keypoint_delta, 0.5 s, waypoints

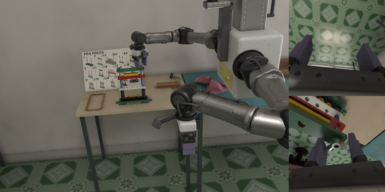R -70 609 1668, 1 100 0, 73 0 68, 46. L 98 579 783, 0 100 0, -2 0 100, 94. Base. Camera 1628, -4 45 89, 100 8 0

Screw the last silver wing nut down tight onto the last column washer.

R500500500513501513486501488 L500499500 B500500500
